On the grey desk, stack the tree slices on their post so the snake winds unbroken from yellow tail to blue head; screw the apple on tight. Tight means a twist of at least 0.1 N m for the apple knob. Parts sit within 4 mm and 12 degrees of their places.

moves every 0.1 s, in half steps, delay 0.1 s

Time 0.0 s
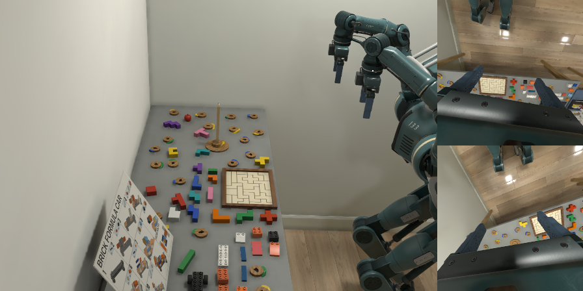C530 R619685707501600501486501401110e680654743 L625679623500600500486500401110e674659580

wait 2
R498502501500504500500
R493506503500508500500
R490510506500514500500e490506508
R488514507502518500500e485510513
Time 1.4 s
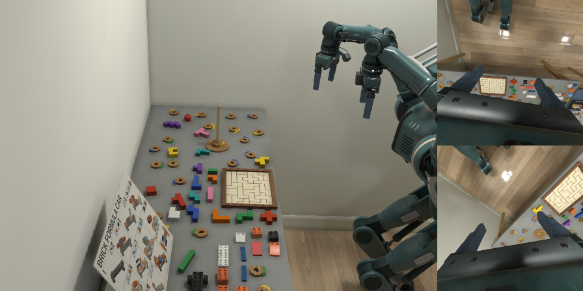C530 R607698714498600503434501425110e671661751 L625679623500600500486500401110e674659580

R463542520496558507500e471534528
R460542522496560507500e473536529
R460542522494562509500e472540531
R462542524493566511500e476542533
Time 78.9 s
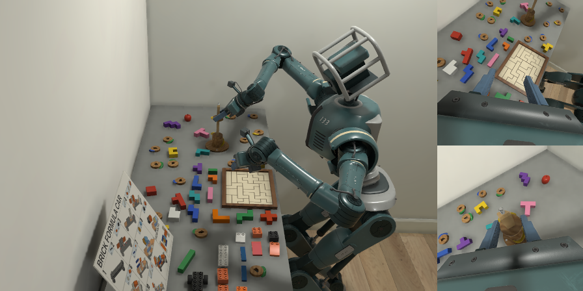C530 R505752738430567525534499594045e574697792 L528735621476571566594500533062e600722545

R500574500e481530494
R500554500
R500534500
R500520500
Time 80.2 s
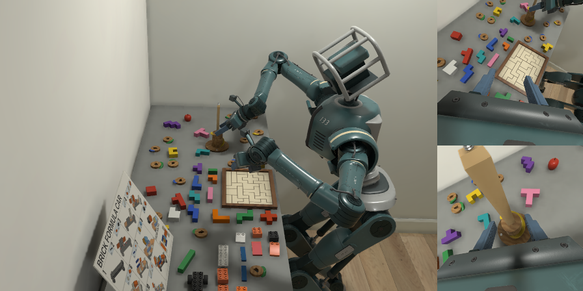C530 R508764737429567520527500596061e572704792 L528735621476571566594500533062e600722545

R515470497500464500500
R510476500500462500500e561506539
R507482506500462500500
R506486510500464500500
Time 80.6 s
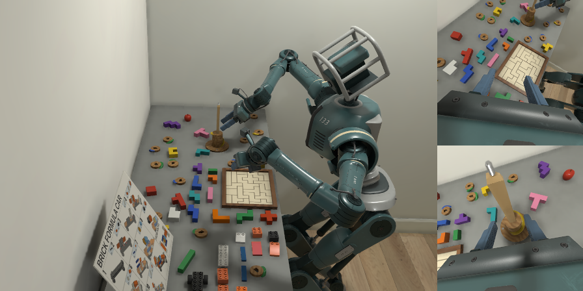C530 R511757737426567500500500600058e584705801 L528735621476571566594500533062e600722545

R507488514500464500500
R510492519500462500500
R518496527500462500500
R526500537500464500500
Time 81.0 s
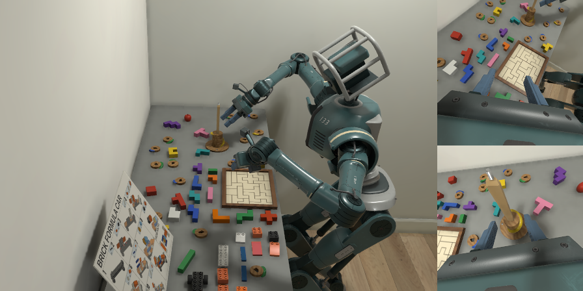C530 R513755740429568479472500596058e598711808 L528735621476571566594500533062e600722545

R542506551500466500500
R558514561502470500500
R571522564502478500500
R578528561502486500500
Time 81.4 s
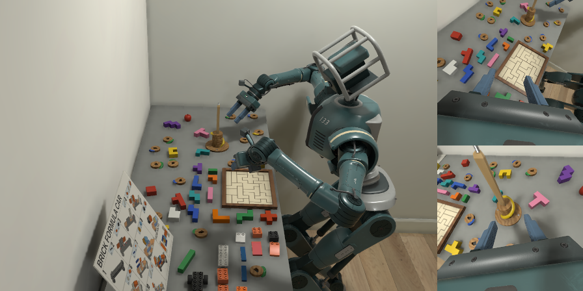C530 R524757752436567464451500587058e619724812 L528735621476571566594500533062e600722545

R582532556
R584536552
R585540548500498500500e611556448
R580544543e602548441
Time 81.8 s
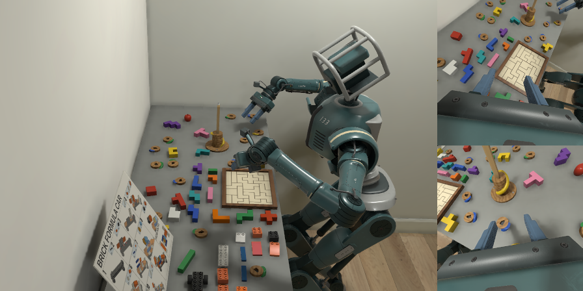C530 R542764764437567461447500585058e645739806 L528735621476571566594500533062e600722545

R561544530500494498500e570530455
R539538517500492498500
R519524508500494498500
hold
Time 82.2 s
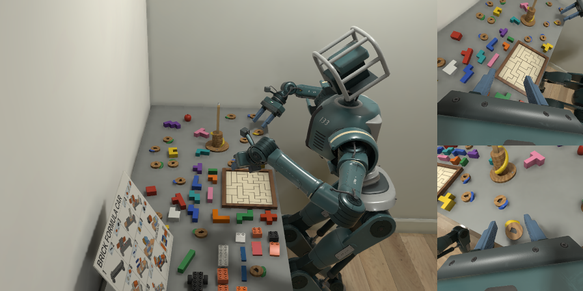C530 R554773769439567458444501583058e661747796 L528735621476571566594500533062e600722545

hold
hold
R500522502
R500542502502500500500
R500544502e504508493
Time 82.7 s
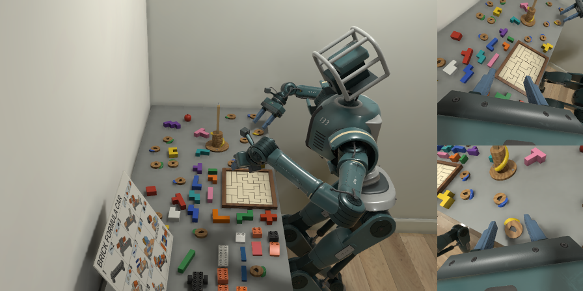C530 R554775769439567458443501582058e662747796 L528735621476571566594500533062e600722545

R500534500
R500522500
R502512500
hold
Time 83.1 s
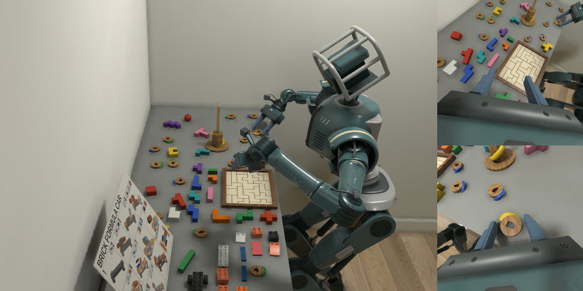C530 R554782770439567458443500582058e662748795 L528735621476571566594500533062e600722545

hold
R500502500500500500479
hold
hold
